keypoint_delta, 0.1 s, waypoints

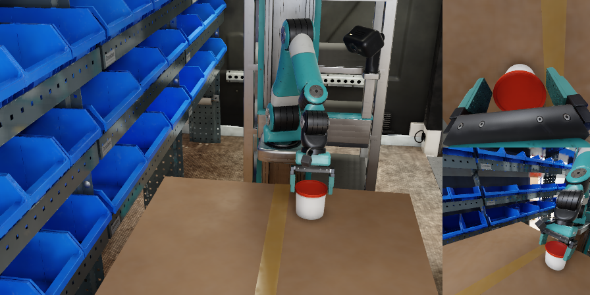R 246 736 1346, -4 96 -28, -99 0 16, 94. Camera 1454, -1 41 91, 100 1 0

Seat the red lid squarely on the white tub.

R500499499
